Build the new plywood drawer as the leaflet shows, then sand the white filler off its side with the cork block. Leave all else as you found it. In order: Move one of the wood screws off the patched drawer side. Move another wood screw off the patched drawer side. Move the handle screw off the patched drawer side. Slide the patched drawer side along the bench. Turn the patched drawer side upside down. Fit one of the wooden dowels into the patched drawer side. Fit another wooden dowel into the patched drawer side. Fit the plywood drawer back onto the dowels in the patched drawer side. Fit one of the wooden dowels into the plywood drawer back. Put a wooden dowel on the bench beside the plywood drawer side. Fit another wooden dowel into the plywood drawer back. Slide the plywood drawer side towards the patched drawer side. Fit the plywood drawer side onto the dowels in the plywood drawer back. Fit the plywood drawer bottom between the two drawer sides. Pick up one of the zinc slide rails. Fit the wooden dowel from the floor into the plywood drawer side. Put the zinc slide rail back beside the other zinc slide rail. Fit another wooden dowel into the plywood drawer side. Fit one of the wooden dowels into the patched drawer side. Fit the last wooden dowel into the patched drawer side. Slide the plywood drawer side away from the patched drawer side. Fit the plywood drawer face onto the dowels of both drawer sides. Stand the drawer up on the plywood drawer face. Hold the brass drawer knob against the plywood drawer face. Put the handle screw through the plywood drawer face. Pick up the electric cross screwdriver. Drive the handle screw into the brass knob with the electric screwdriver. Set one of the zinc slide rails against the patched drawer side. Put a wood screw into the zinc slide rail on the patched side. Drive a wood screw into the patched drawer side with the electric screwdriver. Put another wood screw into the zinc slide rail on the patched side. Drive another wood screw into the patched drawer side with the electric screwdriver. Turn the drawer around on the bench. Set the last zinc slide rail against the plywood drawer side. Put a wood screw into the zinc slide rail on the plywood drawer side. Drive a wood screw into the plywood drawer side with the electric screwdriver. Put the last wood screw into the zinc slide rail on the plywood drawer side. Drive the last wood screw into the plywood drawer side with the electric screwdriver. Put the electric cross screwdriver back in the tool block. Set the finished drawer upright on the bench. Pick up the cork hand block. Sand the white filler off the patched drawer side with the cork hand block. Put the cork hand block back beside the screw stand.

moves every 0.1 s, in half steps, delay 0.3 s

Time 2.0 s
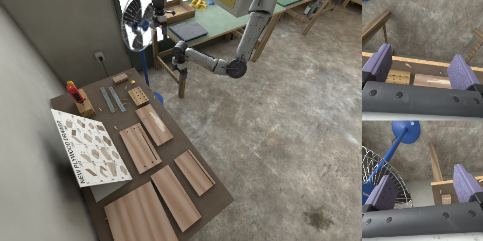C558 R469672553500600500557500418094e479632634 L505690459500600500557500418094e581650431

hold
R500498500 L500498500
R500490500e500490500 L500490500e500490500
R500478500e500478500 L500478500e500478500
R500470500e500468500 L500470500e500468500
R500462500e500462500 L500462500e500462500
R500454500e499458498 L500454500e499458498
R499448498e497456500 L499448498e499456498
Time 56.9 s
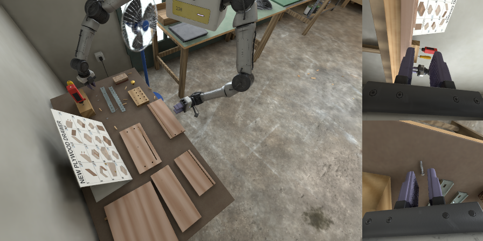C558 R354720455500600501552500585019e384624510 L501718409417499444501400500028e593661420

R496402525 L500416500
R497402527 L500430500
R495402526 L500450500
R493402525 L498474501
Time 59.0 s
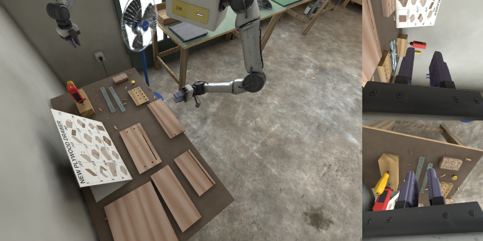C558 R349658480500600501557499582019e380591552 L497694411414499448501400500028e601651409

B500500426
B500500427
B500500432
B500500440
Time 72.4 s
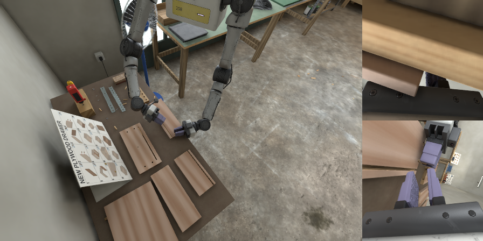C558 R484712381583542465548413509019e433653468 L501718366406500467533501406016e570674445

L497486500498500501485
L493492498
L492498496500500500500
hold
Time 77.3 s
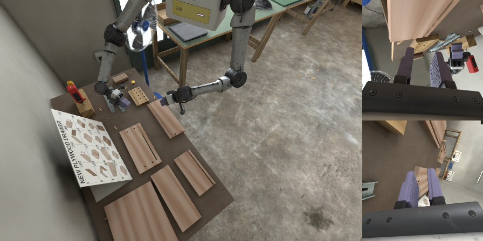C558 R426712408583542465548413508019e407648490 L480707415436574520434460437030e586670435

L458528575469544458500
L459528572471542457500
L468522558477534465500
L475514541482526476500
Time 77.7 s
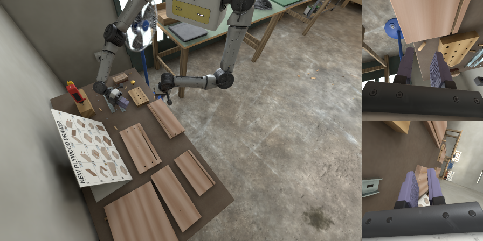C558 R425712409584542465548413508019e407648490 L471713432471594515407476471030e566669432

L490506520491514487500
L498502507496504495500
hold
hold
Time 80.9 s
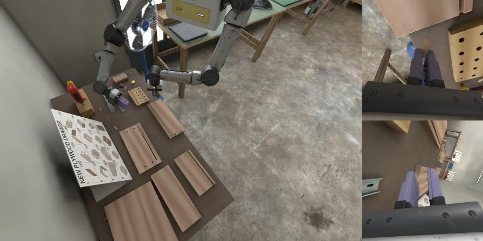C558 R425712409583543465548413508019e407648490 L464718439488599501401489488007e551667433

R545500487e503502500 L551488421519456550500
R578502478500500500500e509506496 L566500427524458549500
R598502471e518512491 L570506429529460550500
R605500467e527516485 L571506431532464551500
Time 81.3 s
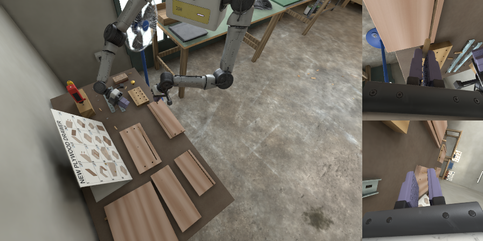C558 R426712408583543465548413508019e407648491 L469710420455589500421460454007e571669432

R605500467e530516480 L571504431534468550500
R599500469 L567502433536472546500e558490515
R591500473 L564504435535476541500e527508540
R590500474 L562504439536478543500e495522558
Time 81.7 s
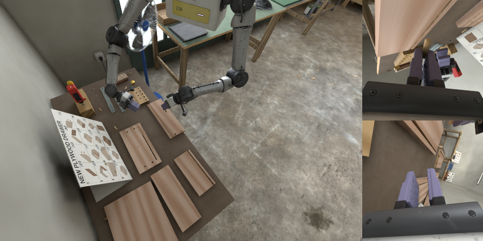C558 R446712402583543465548413508019e410650489 L483710405426567499456450426007e592669437

R596500469 L567502439540480548500e475522551
R604500466 L573502434544484550500e467514522
R606500465 L575500430545490551500
R590500471 L557500439539494543500
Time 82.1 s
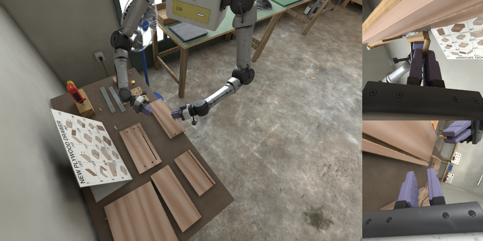C558 R466712396583543465548413508019e417653483 L498711390409541497486463408007e599670443

R569498479 L530504456528496531500
R539500489 L498508477516498518500
R515500497 L474512492508498507500
L472510499
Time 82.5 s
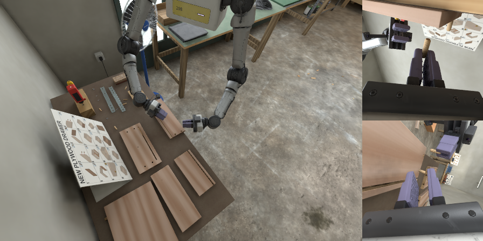C558 R488712389583542465548413508019e428655475 L513712376400507497503492400007e592671443

hold
hold
hold
L500502500
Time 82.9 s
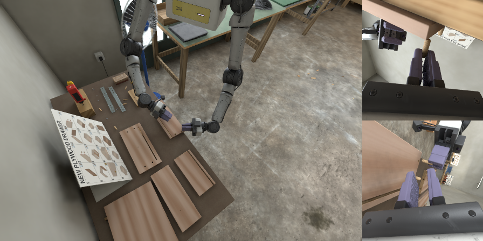C558 R493712388583543465548413508019e432656473 L511713373400499495505500400007e585671439

L499506498
L499508496501502502500
L499508496
L499508498
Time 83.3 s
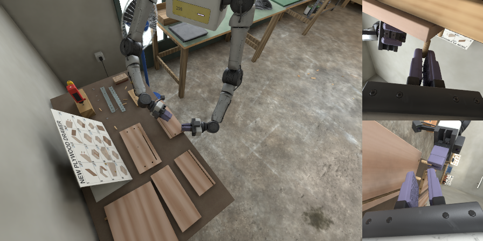C558 R493712388583543465548413508019e431656473 L510714373400500495505500400007e584671439

R500500500 L498510501
L500510500
L500508500
L502508499
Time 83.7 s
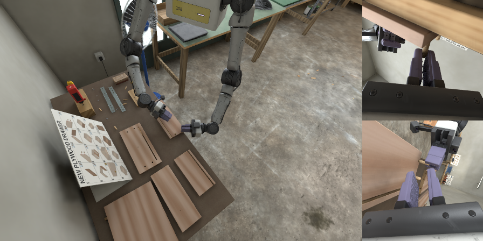C558 R493712388583543465548413508019e431656473 L510716373400499496504501400007e582671437

L502508499
hold
hold
L502506499500498497510
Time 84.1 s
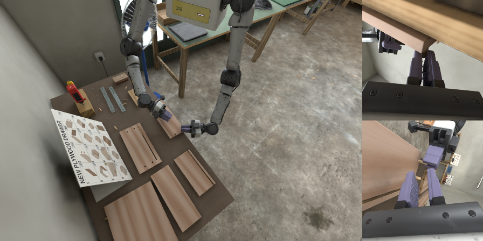C558 R493712388583543465548413508019e432656473 L510717373400498497503500400007e581670436

L502506499500498497509
hold
hold
hold
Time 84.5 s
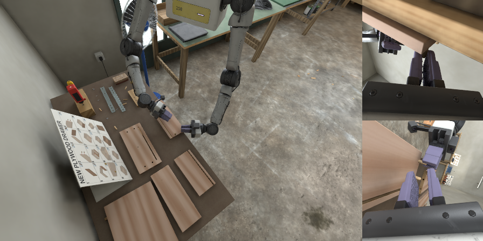C558 R493712388583543465548413508019e432656473 L510717373400498496504501400007e581670436

L500500500
L500498500
L501492502
L501484502
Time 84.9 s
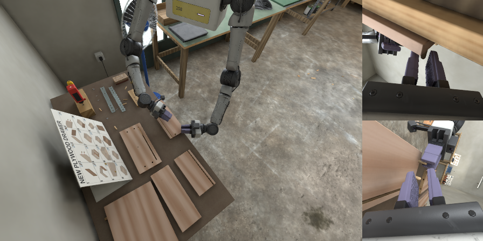C558 R493712388583543465548413508019e432656473 L510718373400499496504501400016e581671436

L500480500499500498500
L499482498499500498485
L493490500
L487496502
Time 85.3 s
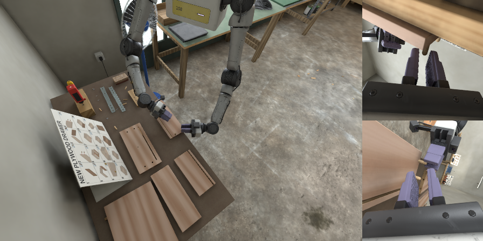C558 R493712388583543465548413508019e431656473 L510715373400499496504501400016e582671438

L481498501
L483500500
hold
hold
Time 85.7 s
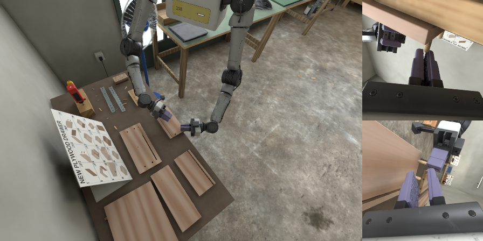C558 R493712388583543465548413508019e432656473 L508713373400500496504500400000e583671439

hold
L500500500
hold
L500506500
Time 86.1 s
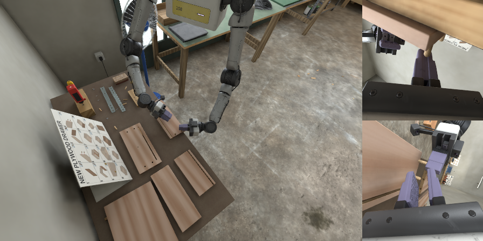C558 R493712388583543465548413508019e432656473 L507714373400500496504500400000e582671438

L501512502
L501514502
L501518502
hold
R500500500
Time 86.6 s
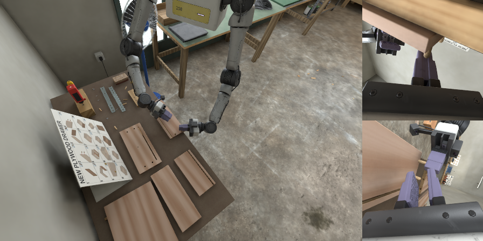C558 R493712388583543465548413508019e432656473 L507714373400500496504500400000e581671438

hold
hold
L501514504
L501516504
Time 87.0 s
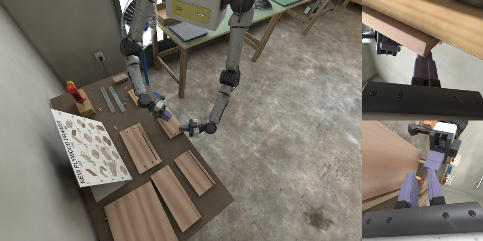C558 R493712388583543465548413508019e432656473 L507715373400499496504500400000e580671438

hold
L501516504500500497500
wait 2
L501504504
L500494503
L498492501
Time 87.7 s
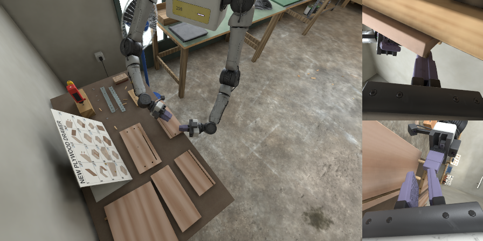C558 R493712387583543465548413508019e432656473 L507715373400499496504500400000e580671437

hold
hold
hold
L514496502e518500501
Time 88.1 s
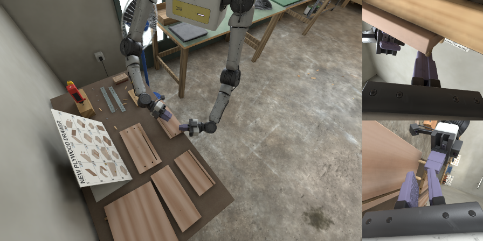C558 R493712388583543465548413508019e431656473 L507714373400500496504500400000e581671438

L527494503502500499540
L536494501504496492500
L532494499509492481500
L516498498518484464500
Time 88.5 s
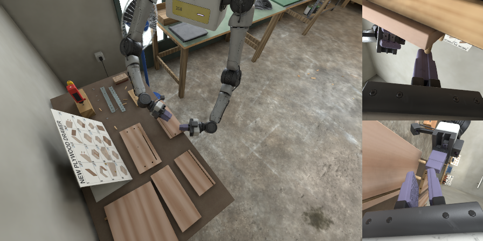C558 R493712388583543465548413508019e431656473 L508714373400500496504500400000e582671438

L500502497524480452500
L495504496521480455500e571472475
L495504496519482461500
L498502497518482464500
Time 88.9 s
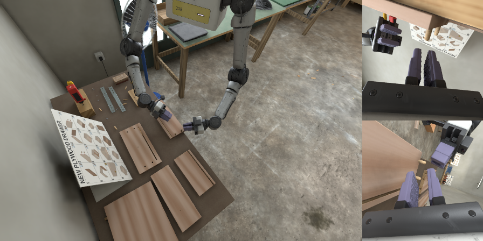C558 R493712388583543465548413508019e431656473 L513713373403520489513509401014e594671442

L497502500517484465500
L497502500518484467500
L497504500518484467500
L497504500520482460500
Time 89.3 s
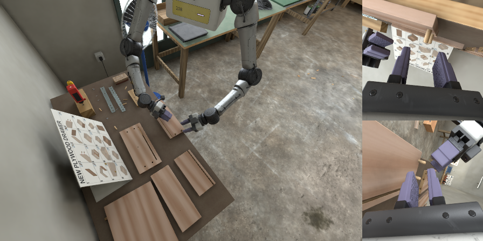C558 R493712388583543465548413508019e431656473 L512714372415550481530516406040e607664434

L497504500524478452500
L499502498527474445500
L499500498527472443500
L500500500529472441500
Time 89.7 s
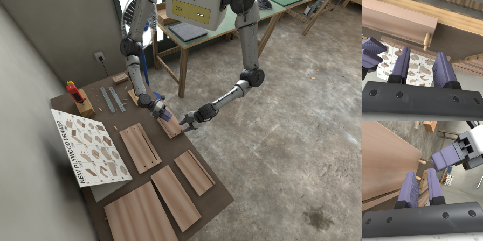C558 R493712388583543465548413508019e431656473 L512714372435573481546518413040e607661428

L500500503529474441500
L500498503527478448500
L500496503519482459500
L501498504513488473500
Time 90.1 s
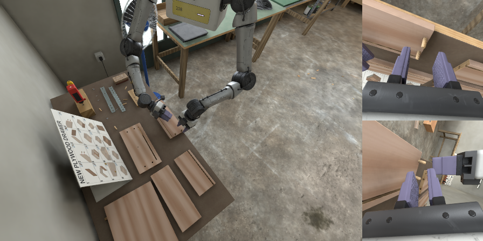C558 R493712388583543465548413508019e431656473 L512714372473596489568510427040e594662423

L501500504506496488500
L501500502
hold
hold
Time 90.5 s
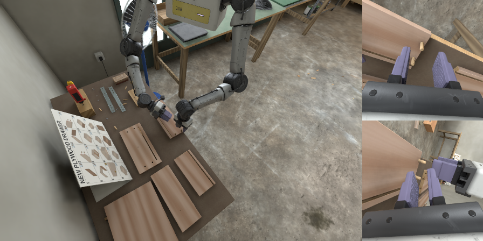C558 R493712388583543465548413508019e431656473 L511714373499600499577500437040e581660416

R500480500 L512502513
R500454500 L528502531
R500428500e445464496 L547502550
R500410500e437452492 L557500560
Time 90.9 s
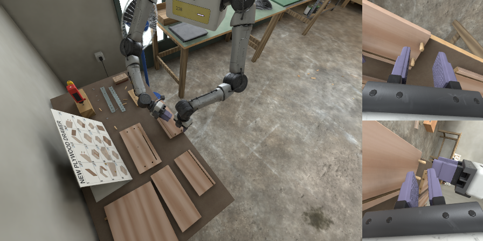C558 R493712388583543465548413508019e431656473 L512714373500600500577500436040e581660416

R499398498 L561500567
R501398502 L563502568
R501398502 L563502568
R500398500 L560500565
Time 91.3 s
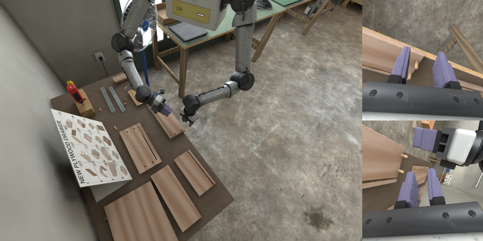C558 R493695387583543464548413508019e421649473 L522714384500600499577500436040e592662422

R499398498500500500500e456434480 L549500553
R500398500e459430478 L536502538
R500398500e466432480 L517500520
R500398500e473434483
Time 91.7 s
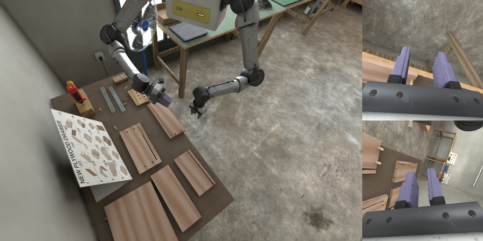C558 R493673388583543464548413508019e410638470 L535714398500600499577500436040e608662431

R502398499e475434483 L500500500
R500398500
R500400500
R500402500
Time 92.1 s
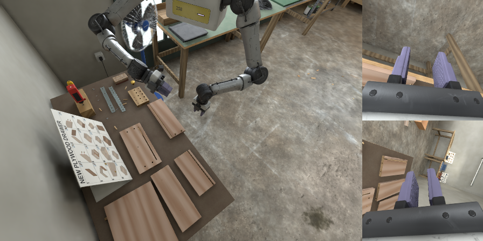C558 R493651388583543464549413508019e402623466 L538714402500600499577500436040e614660434

R500420500
R500442500e492460493
R501470502
R500490500
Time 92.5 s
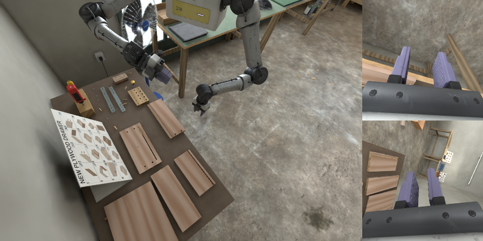C558 R493630388583543464548413508019e398609463 L538714402500600500577500436040e614661434

hold
hold
hold
R500504500 L500506500e496508505
R500514500e502514499 L500516500e496518505
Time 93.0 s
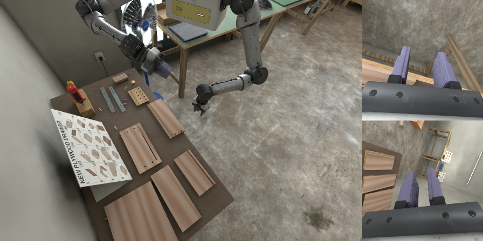C558 R493625388583543464548413508019e397604462 L538714402500600500577500436040e614661434

R500526500e502526499 L500526500e498528501
R500536500e502536499 L500534500e499536498
R502542499e502542499 L500542500e500542500
R500550500e503548500 L500550500e498544501
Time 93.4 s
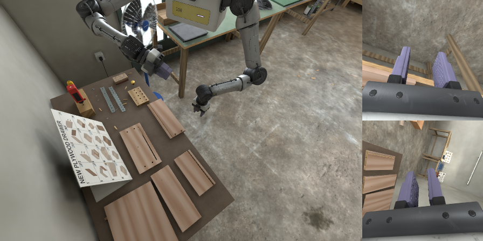C558 R493627388583543464548413508019e397605462 L538716402500600500577500436040e613662435

R500554500e501550502 L500554500e497544502
R500548500e501546502 L500548500e498542501
R500538500e500540500 L500538500e500540500
R500536500e500538500 L500536500e502540499
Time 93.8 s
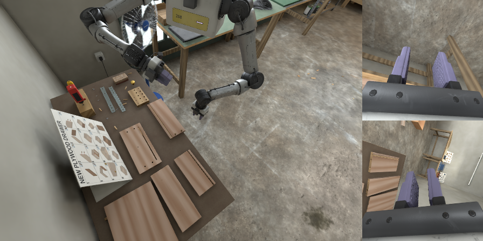C558 R493637388583543464548413508019e397614462 L538726402500600500577500436040e613671435

R500540500e500540500 L500540500e500542500
R500542500e500540500 L500540500e500542500
R500542500e500542500 L500542500e500542500
R500542500e500542500 L500544500e500542500
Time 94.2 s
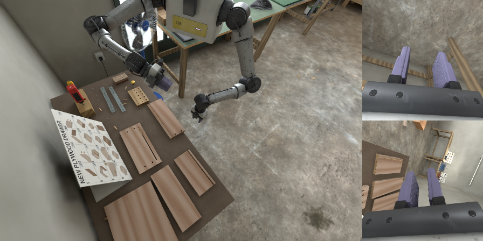C558 R493646388583543464548413508019e397623462 L538735402500600500577500436040e613680435

R500540500e500542500 L500542500e500542500
R500542500e500542500 L500540500e500542500
R500542500e500542500 L500542500e500542500
R500542500e500542500 L500542500e500542500
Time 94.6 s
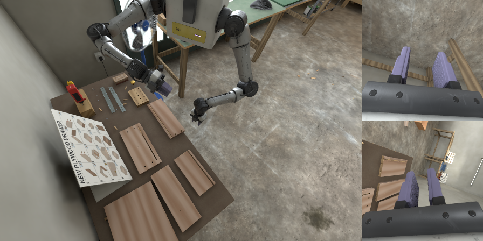C558 R493655388583543464548413508019e397632462 L538744402500600500577500436040e613689435

R500540500e500540500 L500540500e500542500
R500540500e500540500 L500538500e500542500
R500540500e500540500 L500540500e502542499
R500542500e500542500 L500542500e500542497
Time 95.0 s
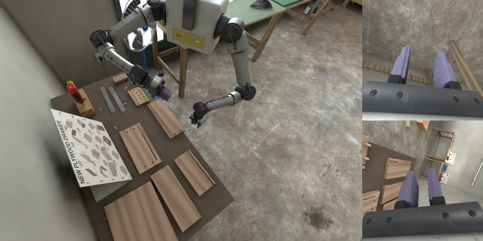C558 R493663388583543464548413508019e397642462 L538752402500600500577500436040e613698435

R500542500e500542500 L500544500e500542500
R500540500e500542500 L500542500e500542500
R500536500e500538500 L500534500e502542499
R500526500e499530498 L500524500e502536496
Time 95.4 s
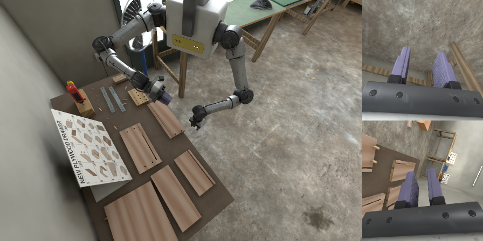C558 R493673388583543464548413508019e397650462 L538762402500600500577500436040e613707435

R500514500 L502514499e502520499
hold
hold
hold
